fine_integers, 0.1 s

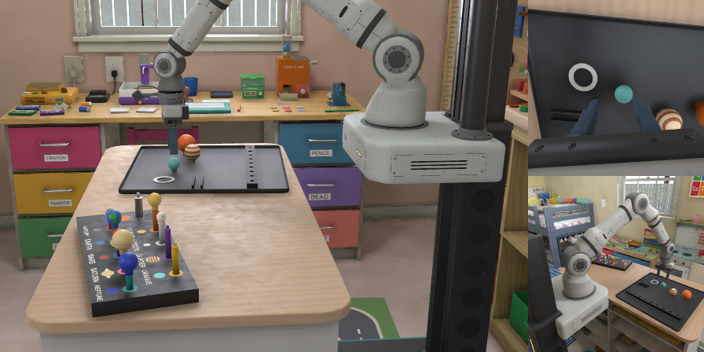R 609 -194 77, 0 1 -100, 12 -99 -1, 50. Base. Camera 527 1598 553, -9 -95 -30, -100 9 1
60907,-19405,7713,-31274,-1892,45,5003,0,0,0

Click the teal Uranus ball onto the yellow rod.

60826,-20660,6766,-31323,-1895,46,5003,-9,0,0
